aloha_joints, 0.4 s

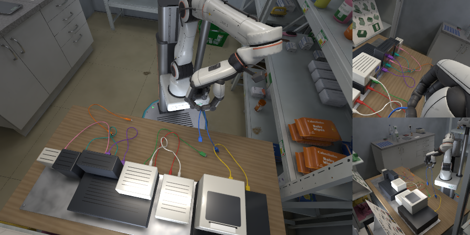R joints -12 -1 86 -87 133 75, 513 -63 297, 24 -10 -97, -41 -91 -1, 0, tips 24 56 155, 27 75 157, 9 64 89, -15 61 79, -32 59 72. Torso joints 343. Base. Camera 866 -269 810, -54 18 -82, 23 97 5
[-0.210, -0.018, 1.494, -1.524, 2.318, 1.314, 0.00, 0.024, 0.056, 0.155, 0.027, 0.075, 0.157, 0.009, 0.064, 0.089, -0.015, 0.061, 0.079, -0.032, 0.059, 0.072, 0.343, 0.000, 0.000, 0.000]

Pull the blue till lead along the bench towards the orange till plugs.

[-0.213, 0.078, 1.249, -1.707, 2.534, 1.064, 0.00, 0.025, 0.064, 0.151, 0.028, 0.068, 0.154, 0.009, 0.064, 0.089, -0.015, 0.061, 0.079, -0.031, 0.059, 0.072, 0.342, 0.000, 0.000, 0.000]
